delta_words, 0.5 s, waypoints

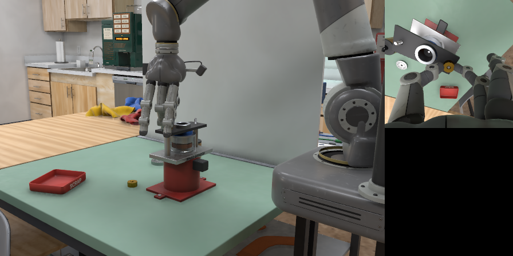R -65 209 1016, 0 100 0, -24 0 -97, 21, tips 0 -24 175, 30 95 176, 0 21 178, -30 96 176. Camera 415, 0 22 98, 100 -1 0

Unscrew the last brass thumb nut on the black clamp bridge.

R up 2 near 1 ccw 25 open 9t500495500i500500500m500504501r500502499
